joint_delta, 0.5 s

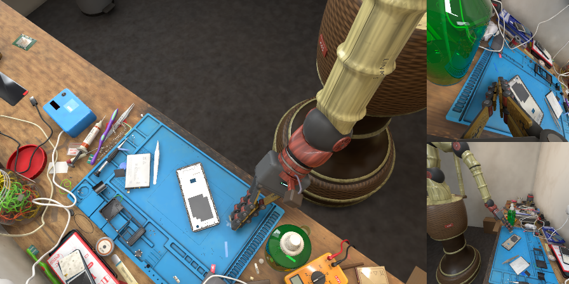R joints -49 7 87 66 -150 28 -59, 485 423 790, 63 35 -69, 78 -36 52, 2. Torso joints 266. Camera 487 560 1475, 5 -44 -90, -99 10 -10

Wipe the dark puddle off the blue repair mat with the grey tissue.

R517498503494476494508503
